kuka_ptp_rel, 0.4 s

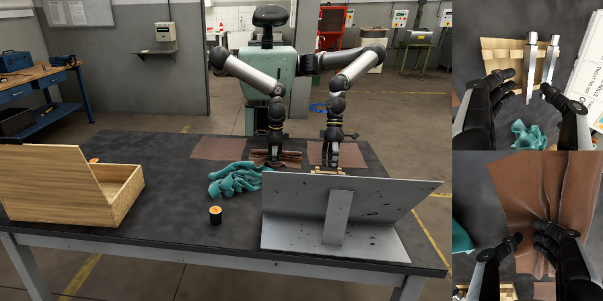R joints 109 2 -120 91 -60 16 5, 525 23 19, 4 1 -100, -99 12 -4, 16, tips 0 -18 145, 23 17 146, 0 16 146, -23 16 147. L joints 113 41 -121 99 -54 -6 -39, 665 235 79, 44 -5 -89, 89 -9 45, 42, tips 0 31 145, 23 -29 147, 0 -29 147, -23 -29 146. Torso joints 691. Base. Camera 1679 -106 666, -88 -7 -46, -6 100 -3

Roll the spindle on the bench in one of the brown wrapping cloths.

R: PTP_REL {A1 -0.28, A2 -0.48, A3 -0.69, A4 -3.07, A5 0.04, A6 1.27, A7 -2.27}
R: GRIP(16.0)
R: SET_index({index_x 0.0, index_y -0.9, index_z -0.3})
L: GRIP(41.7)
